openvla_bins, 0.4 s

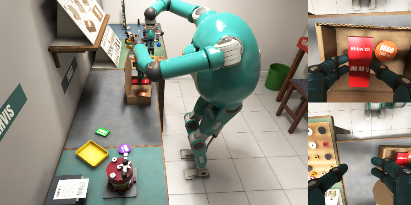R -22 -341 1418, 0 77 64, 4 64 -77, 44, tips 0 -31 146, 12 30 146, -12 30 147. L -86 -139 1369, 0 77 63, -4 63 -77, 39, tips 0 29 146, 12 -28 147, -12 -28 147. Base. Camera 838, 0 -77 -63

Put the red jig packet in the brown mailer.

128 128 128 128 128 128 90 128 128 128 128 128 128 128 128 128 127 154 150 128 128 128 50 128 128 128 128 128 128 128 128 128 128 128 128
